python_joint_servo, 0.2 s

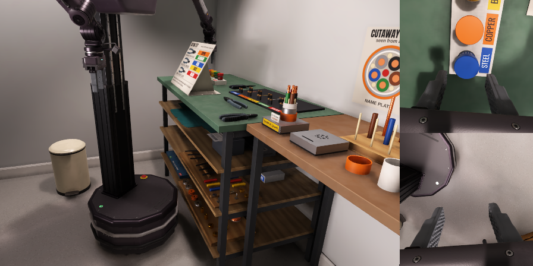R joints 34 97 -101 138 -30 -38 79, 140 -308 969, 0 0 -100, 49 -87 0, 58. L joints -3 98 -82 60 -6 38 44, 94 763 971, 0 0 -100, -68 -73 0, 50. Torso joints 931. Base. Camera 991 -1077 1187, -43 83 -35, 88 47 2
right.servo_j([0.602, 1.692, -1.759, 2.410, -0.532, -0.658, 1.373])
right.gripper.move(0.058)
left.servo_j([-0.044, 1.705, -1.440, 1.041, -0.107, 0.663, 0.769])
left.gripper.move(0.050)
torso.move(0.931)
base.move(0.000, 0.000, 0.000)

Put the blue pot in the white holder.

right.servo_j([0.601, 1.694, -1.760, 2.408, -0.528, -0.655, 1.369])
left.servo_j([-0.025, 1.751, -1.476, 1.077, -0.068, 0.688, 0.827])
left.gripper.move(0.080)
